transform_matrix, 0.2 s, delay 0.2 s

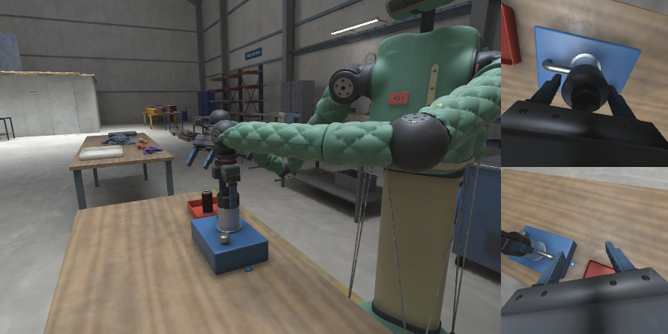R 547 -634 243, 67 7 -74, 10 -99 0, 75. L 613 -415 167, 0 0 -100, 44 90 0, 83. Camera 1231 201 476, -75 -63 -23, -64 77 -2
right matrix: 0.731 0.103 0.674 0.547 0.079 -0.995 0.067 -0.634 0.677 0.004 -0.736 0.243; gripper: 0.075
left matrix: -0.899 0.438 0.004 0.613 0.438 0.899 -0.001 -0.415 -0.004 0.001 -1.000 0.167; gripper: 0.083

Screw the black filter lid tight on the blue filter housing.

right matrix: 0.731 0.104 0.674 0.547 0.079 -0.995 0.067 -0.634 0.677 0.004 -0.736 0.243
left matrix: -0.844 0.536 0.003 0.613 0.536 0.844 0.002 -0.414 -0.002 0.003 -1.000 0.167; gripper: 0.062
